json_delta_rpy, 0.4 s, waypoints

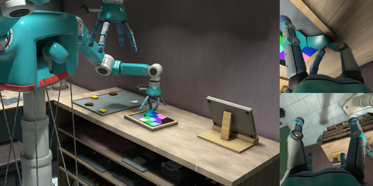R 523 -294 504, 0 0 -100, 0 100 0, 126, tips 0 -73 123, 72 0 123, 0 72 123, -72 0 123. L 402 517 40, 0 0 -100, -87 49 0, 13, tips 0 13 123, 93 0 111, 0 -13 123, -91 0 113. Base. Camera 985 -1274 676, -33 90 -28, 93 36 5

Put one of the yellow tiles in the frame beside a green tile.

{"right": {"position": {"x": 0.1, "y": 0.0, "z": 0.0}}, "left": {"position": {"x": -2.9, "y": -4.3, "z": 5.4}, "rotation": {"roll": 0.0, "pitch": 0.0, "yaw": -0.2}, "grip": 0.11, "thumb": {"thumb_x": 0.0, "thumb_y": -0.3, "thumb_z": -0.1}, "index": {"index_x": 3.0, "index_y": 0.0, "index_z": -3.0}, "middle": {"middle_x": 0.0, "middle_y": -0.4, "middle_z": 0.2}, "ring": {"ring_x": -3.2, "ring_y": 0.0, "ring_z": -2.8}}, "base": {"forward": 0.0, "left": 0.1, "turn_left": 0.0}}
